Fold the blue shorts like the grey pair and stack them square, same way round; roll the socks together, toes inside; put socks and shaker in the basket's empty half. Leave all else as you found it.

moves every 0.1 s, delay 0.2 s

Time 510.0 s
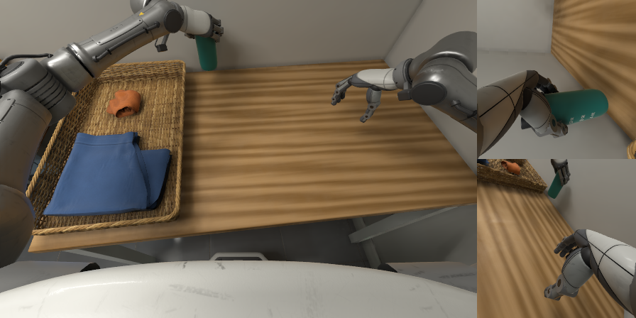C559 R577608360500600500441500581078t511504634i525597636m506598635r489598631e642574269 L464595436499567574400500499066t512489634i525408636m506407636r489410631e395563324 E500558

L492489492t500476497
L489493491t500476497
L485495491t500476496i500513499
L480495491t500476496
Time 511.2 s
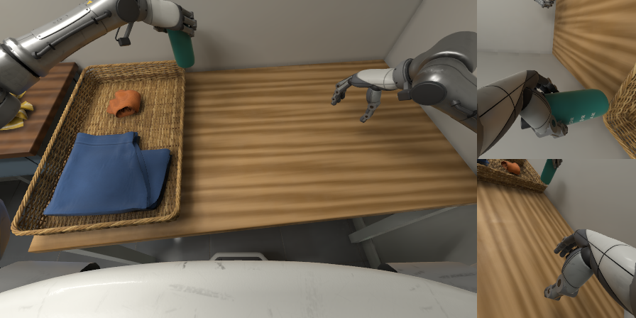C559 R577608360500600500441500581078t511504634i525597636m506598635r489598631e642574269 L442587426499567574400500499066t512490634i526408635m507407636r489410631e376560312 E500558

L473501489t500476497
L473502490t500476497
L474503490t500476497e488496489
L476504491t500476497
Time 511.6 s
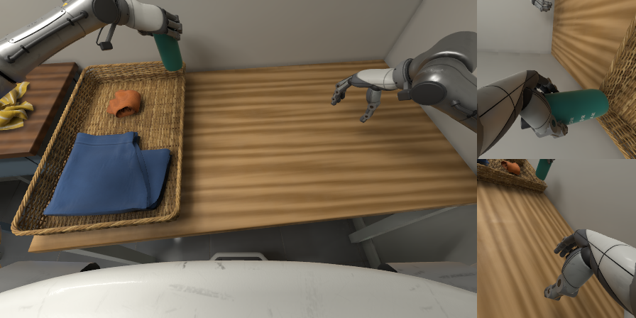C559 R577608360500600500441500581078t511504634i525597636m506598635r489598631e642574269 L431588422499567575400500499066t512490634i526408635m507407636r489410631e369559306 E500558

L479504492t500476497
L483505493t500476497
L488505495t500476497
L493506496t500476497
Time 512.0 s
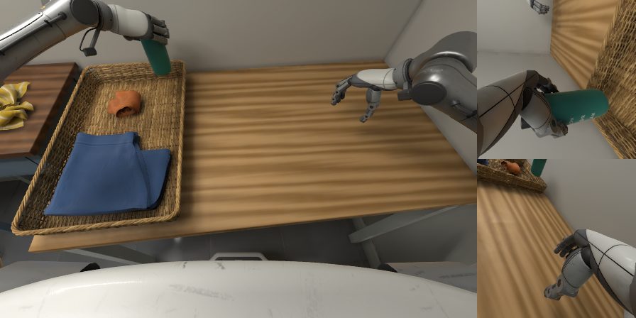C559 R577608360500600500441500581078t511504634i525597636m506598635r489598631e642574270 L421590418499567574400500499066t512490634i526408635m507407636r489410631e364559301 E500558

L495509496t500476497
L496511497t500476497
L497514497t500476497
L498516498t500476497
